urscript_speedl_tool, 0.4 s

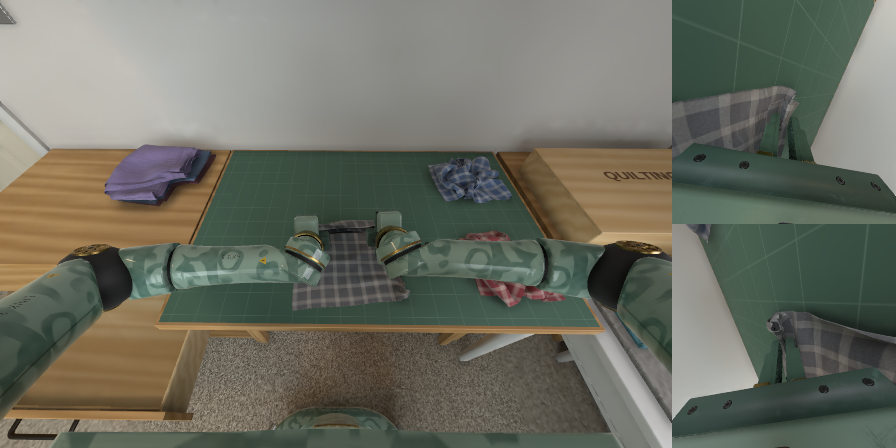R 109 501 390, -3 61 79, 3 79 -61, 7. L -63 500 379, -3 61 79, -3 -80 61, 13. Base. Head 0 52. Camera 1323, 0 78 62, 100 0 0

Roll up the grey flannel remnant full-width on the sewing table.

speedl(in_tool([0.000, 0.005, -0.005, 0.00, 0.00, 0.00]), a=5) # right
rq_move(233) # right
speedl(in_tool([0.000, -0.003, -0.005, 0.01, 0.00, 0.00]), a=5) # left
rq_move(234) # left
set_base([0.000, 0.000, 0.000])
set_head([0.00, 0.00])
